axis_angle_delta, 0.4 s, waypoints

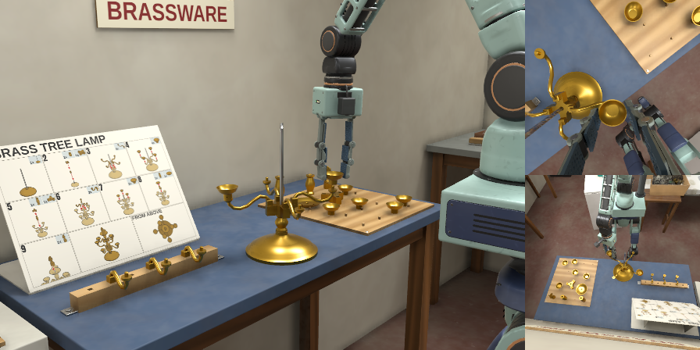R 456 -112 176, 2 3 -100, -49 -87 -4, 46. Base. Camera -206 958 460, 61 -76 -23, -78 -63 -1

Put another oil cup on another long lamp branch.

position: 0.0 0.0 -0.8; rotation: -0.29 -0.93 0.22 0.1; gripper: 3.4
base: 0.0 0.0 0.0
